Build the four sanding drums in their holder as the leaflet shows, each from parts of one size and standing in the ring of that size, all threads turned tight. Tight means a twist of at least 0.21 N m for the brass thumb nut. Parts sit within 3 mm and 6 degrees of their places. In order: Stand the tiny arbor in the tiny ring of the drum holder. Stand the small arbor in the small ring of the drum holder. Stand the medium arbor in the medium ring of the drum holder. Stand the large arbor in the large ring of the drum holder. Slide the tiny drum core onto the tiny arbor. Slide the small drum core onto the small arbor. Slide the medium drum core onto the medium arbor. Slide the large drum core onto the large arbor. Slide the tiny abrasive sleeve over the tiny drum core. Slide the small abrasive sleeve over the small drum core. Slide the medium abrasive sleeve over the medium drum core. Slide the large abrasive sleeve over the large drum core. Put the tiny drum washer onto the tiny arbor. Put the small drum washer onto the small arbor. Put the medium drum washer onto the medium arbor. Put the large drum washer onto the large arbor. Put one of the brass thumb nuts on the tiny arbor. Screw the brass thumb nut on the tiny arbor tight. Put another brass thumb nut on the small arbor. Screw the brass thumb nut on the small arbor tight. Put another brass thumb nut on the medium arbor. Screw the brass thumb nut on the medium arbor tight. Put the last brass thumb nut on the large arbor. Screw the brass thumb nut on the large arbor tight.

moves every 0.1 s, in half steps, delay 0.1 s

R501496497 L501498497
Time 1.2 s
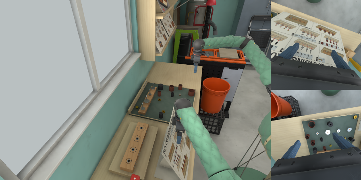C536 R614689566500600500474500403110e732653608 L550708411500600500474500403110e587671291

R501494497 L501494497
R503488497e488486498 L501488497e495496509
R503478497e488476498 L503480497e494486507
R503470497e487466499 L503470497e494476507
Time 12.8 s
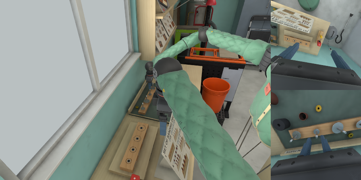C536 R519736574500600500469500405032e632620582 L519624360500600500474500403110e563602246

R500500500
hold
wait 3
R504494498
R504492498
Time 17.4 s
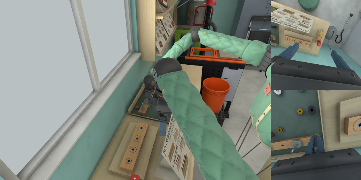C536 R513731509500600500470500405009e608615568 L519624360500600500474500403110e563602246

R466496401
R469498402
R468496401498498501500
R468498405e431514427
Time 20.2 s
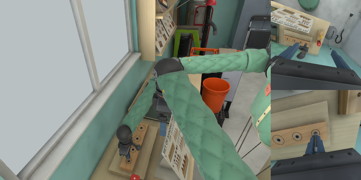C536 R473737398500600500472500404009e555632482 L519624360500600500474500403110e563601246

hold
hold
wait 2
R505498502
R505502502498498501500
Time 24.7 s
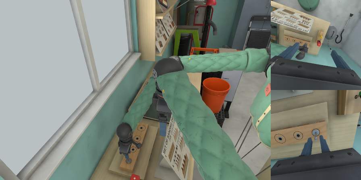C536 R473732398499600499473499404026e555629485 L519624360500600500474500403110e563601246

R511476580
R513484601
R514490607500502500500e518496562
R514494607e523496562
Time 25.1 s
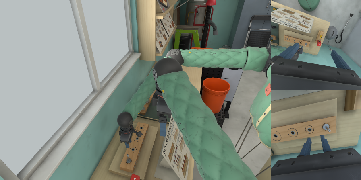C536 R475727414500600500473500404032e559624499 L519625360500600500474500403110e562601246

R516496607e525504563
R516498607e526508561
R516496607500500500500e528506560
R513496606500502500500e528508555
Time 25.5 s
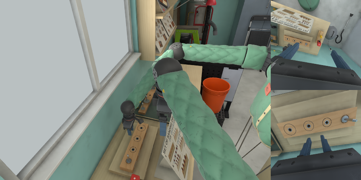C536 R478726438500600500472500404032e565621516 L519624360500600500474500403110e563601246

R513496606e529510553
R516496607e528510549
R518500606e530514548
R518502606500502500500e531514546
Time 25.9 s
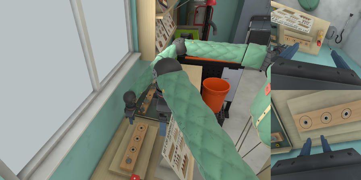C536 R480726461500600500471500404032e574619532 L519624360500600500474500403110e563601246

R521504604e533514545
R525504603e534510544
R530512605e534516542
R531512602
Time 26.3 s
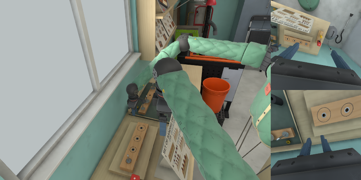C536 R483727481500600500471500404032e584619545 L519624360500600500474500403110e563601246

R536514602500502500500
R537516600
R537520591
R538520584e529516527
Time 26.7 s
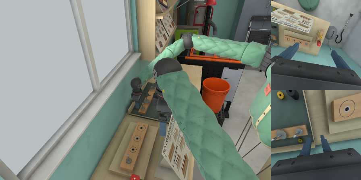C536 R491731506500600499470499405032e595621557 L519624360500600500474500403110e563601246

R534516568
R526512554500502500500
R520510541
R514504527
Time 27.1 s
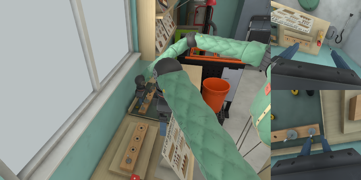C536 R498736521500600499469499405032e603622565 L519624360500600500474500403110e563601245

R509502511
hold
R503496501
hold
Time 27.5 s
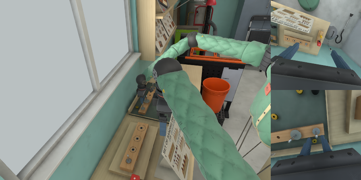C536 R500737525500600499469499405032e606623566 L519624360500600500474500403110e563601246

hold
hold
R502512499
R502528499501500502500
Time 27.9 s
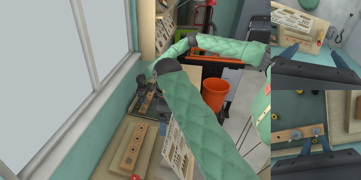C536 R500737525500600499469500405032e606623567 L519624360500600500474500403110e563601246

R502544499
R502554499
R502552499e468536472
R502542499e474532476
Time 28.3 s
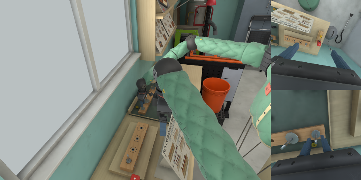C536 R499748525500600500469500405032e604628565 L519625360500600500474500403110e563601246

R502530499e480530480
R505522502
R503508503
hold
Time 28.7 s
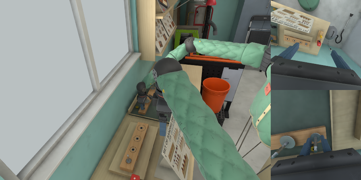C536 R499754524500600500469500405032e602632563 L519624360500600500474500403110e563601246

hold
R502498499502500499468
hold
hold
hold
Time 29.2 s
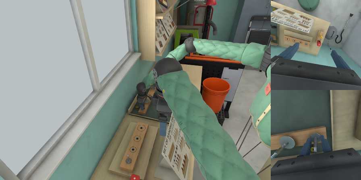C536 R499755524500600501469501405024e601632562 L519624360500600500474500403110e563601246

hold
hold
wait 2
R503488501
R503478501
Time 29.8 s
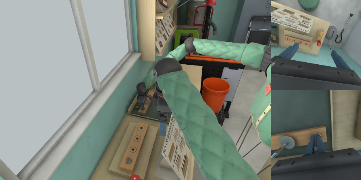C536 R499755524500600501469501405009e601632562 L519624360500600500474500403110e563601245

R503466501
R506458498
R507450482
R511446460
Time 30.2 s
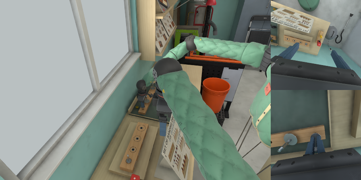C536 R500747524500600501469501405009e602629564 L519625360500600500474500403110e563601245

R516450436
R518454416e473482479
R516460406e466484471
R511466404500498500500e458490464
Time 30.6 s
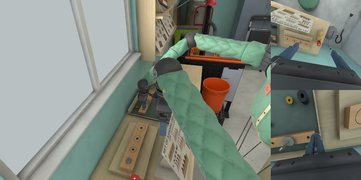C536 R502737508500600501469501405009e601622563 L519624360500600500474500403110e563601245

R503472401e451494458
R496480399e445500450
R487484399
R479486402498498501500
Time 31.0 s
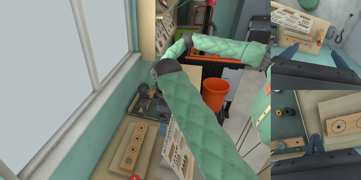C536 R502733486500600501470501405009e593619556 L519625360500600500474500403110e563601246

R478492405
R473492403
R471494404e436518419
R470496406500498500500e439514415
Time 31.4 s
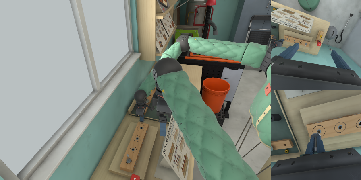C536 R497731467500600500470500404009e582620544 L519625360500600500474500403110e563601246

R467496405
R469496402
R470498406
R469500409499498503500
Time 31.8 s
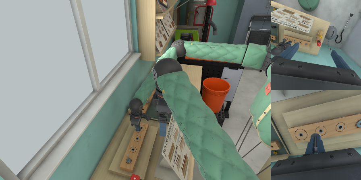C536 R488731443500600500471501404009e571622527 L519625360500600500474500403110e563600246

R471504414
R474506420
R478510435e470526421
R485516450500498500500
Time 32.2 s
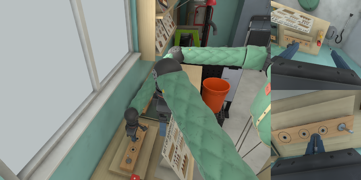C536 R481733424500600500472500404009e563626511 L519625360500600500474500403110e563600246

R492516471
R498514486
R501508497
hold
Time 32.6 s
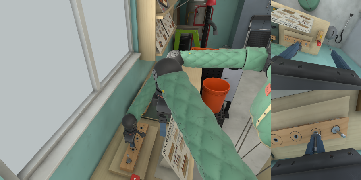C536 R479738418500600500473500404009e560629502 L519625360500600500474500403110e563600246

hold
hold
hold
R504500500
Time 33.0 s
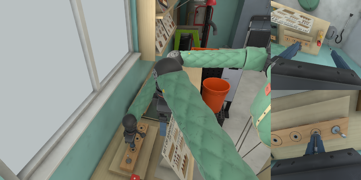C536 R479738418500600500473500404009e560629502 L519624360500600500474500403110e563600246

R504504500
R503506503
R503506503
R503506503
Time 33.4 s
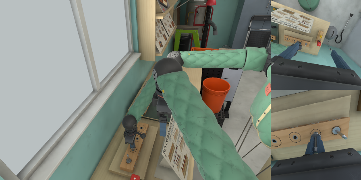C536 R479739418500600500473500404009e560630502 L519625360500600500474500403110e563600246

R503508501
R503508501
R504508500
R503506501
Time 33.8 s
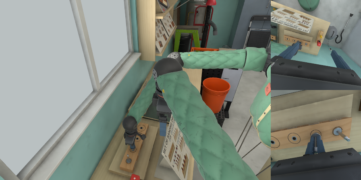C536 R479742418500600500473500404009e560632501 L519625360500600500474500403110e563600246

R503506501
R503506501
R503508501
R503508501
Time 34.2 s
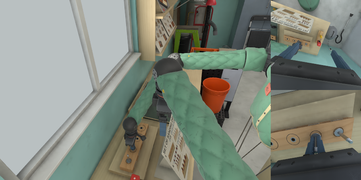C536 R479744418500600500473500404009e560633501 L519625360500600500474500403110e563600246

R503508501
R503506501
R504506500
R504506500
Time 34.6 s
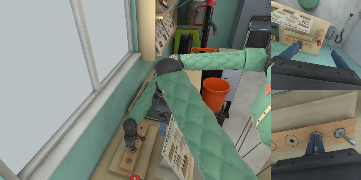C536 R479747418500600500473500404009e560635500 L519625360500600500474500403110e563600246

R503506501
hold
hold
R503500501500500500517
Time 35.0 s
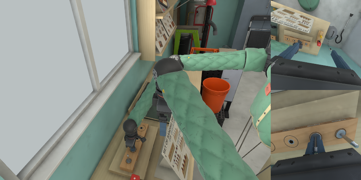C536 R479748418500600500473500404009e560636500 L519624360500600500474500403110e563600246

hold
hold
hold
hold
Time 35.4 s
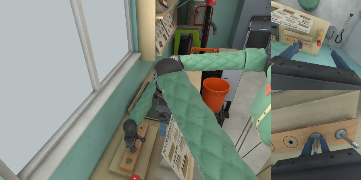C536 R479748418500600500473500404026e560636500 L519625360500600500474500403110e563601246

R503494503
hold
hold
hold
R503486501
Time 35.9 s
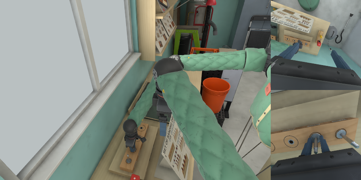C536 R479748418500600500473500404026e560636500 L519624360500600500474500403110e563600246

R503472501
R503458501
R504446500
R503432501
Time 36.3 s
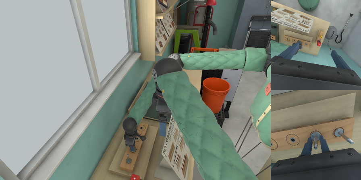C536 R479743418500600500473500404026e560633501 L519625360500600500474500403110e563600246

R504428505
R509444526
R512458554500500500506
R517476580499500503500e520486550
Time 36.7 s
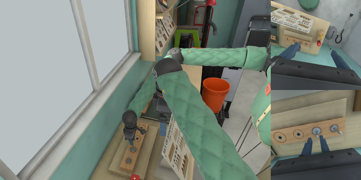C536 R480730420500600500473500404026e561625506 L519624360500600500474500403110e563600246

R521484598500500504500 Le493508505
R523490603502502504500
R524496605502502504500e532498563
R521492604502500506500
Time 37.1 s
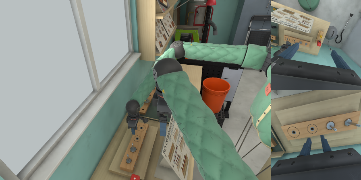C536 R484727440497600501472500404032e568621522 L519625360500600500474500403110e563601246

R524498601502500504500
R523498603502500504500
R522496606502500506500
R524496605502502506500e540498552
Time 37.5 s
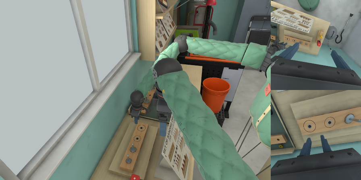C536 R488726462494600502472500404032e578617538 L519624360500600500474500403110e563601246

R523498603502502504500e541502550
R522498602502500504500e543508549
R525500603502500504500e544506546
R528500605502502506500e546504545
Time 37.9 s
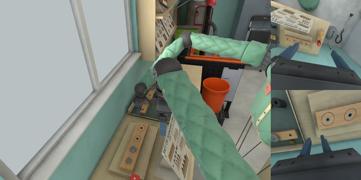C536 R493726485490599503472500404032e590615552 L519624360500600500474500403110e563600246

R529500601e548510545
R529498601501500506500e546508541
R530504600501500506500
R532506599502502504500
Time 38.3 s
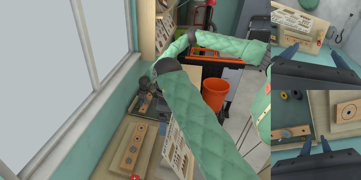C536 R498727508486599504471500404032e603614565 L519624360500600500474500403110e563601246

R534502599502502504500
R539508599502500506500e549510533
R540508598502500506500e551510532
R541506600502502506500e550510529 Le488502512
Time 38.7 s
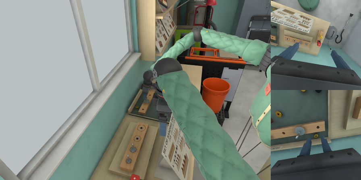C536 R505729529483598505471500404032e618615575 L519624360500600500474500403110e563601246

R540508598e548510525
R540510598502500504500e550516524 Le490504511
R540506596502500506500e547514523
R541506594502500506500e546510519 Le491496508
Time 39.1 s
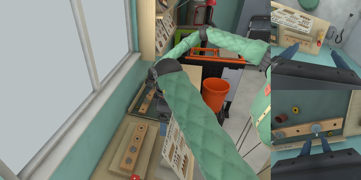C536 R514731551479598506470500405032e633617583 L519625360500600500474500403110e563602246

R544512596502502506500e545516518
R540508596502502506500e544516516
R538504593502500506500e536512513
R538506588502500504500e533512510
